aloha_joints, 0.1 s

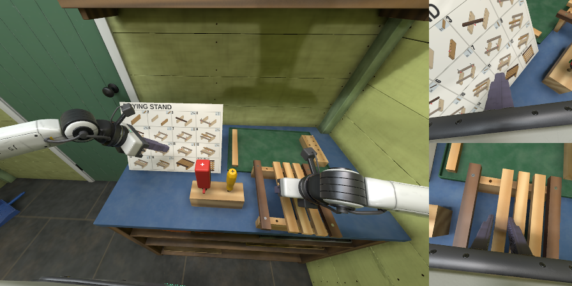R joints 75 60 -97 135 -136 76 83, 414 -217 877, 44 0 -90, -1 -100 0, 32. L joints 83 73 -93 117 -100 43 5, 510 232 952, 48 -41 -77, -65 -76 0, 0. Torso joints 385. Base. Head 5 45. Camera 151 7 1357, 71 6 -71, 9 -100 0
[1.453, 1.274, -1.631, 2.037, -1.738, 0.746, 0.086, 0.00, 1.311, 1.047, -1.701, 2.352, -2.370, 1.332, 1.440, 0.25, 0.385, 0.000, 0.000, 0.000, 0.088, 0.784]

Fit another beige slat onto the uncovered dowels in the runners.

[1.451, 1.274, -1.632, 2.037, -1.739, 0.744, 0.085, 0.00, 1.314, 1.041, -1.698, 2.351, -2.363, 1.335, 1.440, 0.33, 0.386, 0.000, 0.000, 0.000, 0.089, 0.784]
